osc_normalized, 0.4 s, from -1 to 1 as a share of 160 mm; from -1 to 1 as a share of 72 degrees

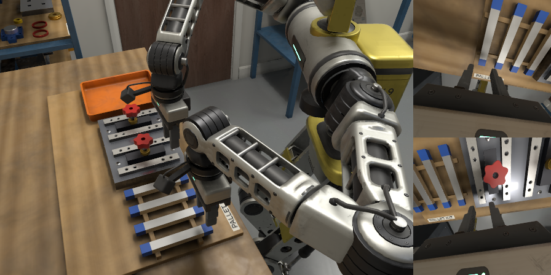R 403 96 958, 1 0 -100, 40 -92 0, 31. L 326 298 946, 0 0 -100, 34 -94 0, 38. Base. Camera 340 728 1520, -2 -75 -67, -100 3 0

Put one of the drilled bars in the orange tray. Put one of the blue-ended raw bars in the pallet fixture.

[-0.011, 0.004, -0.187, -0.003, 0.003, -0.022, 0.43, -0.016, 0.003, -0.115, 0.000, 0.000, 0.007, 0.31, 0.000, 0.000, 0.000]
